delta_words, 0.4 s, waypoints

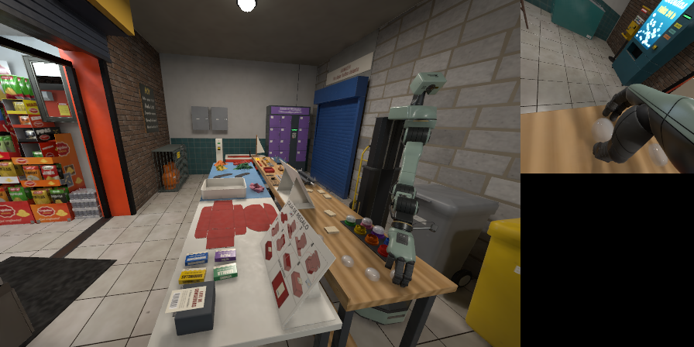R 540 544 526, 0 100 0, -58 0 -82, 58, tips 19 18 149, 31 94 150, 8 95 150, -13 48 80. Base. Camera 565, 1 28 96, 100 -2 0

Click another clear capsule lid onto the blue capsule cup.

R right 0 tipaway 0 close 13t500506500i500491500m500494500r500500500 B500500500
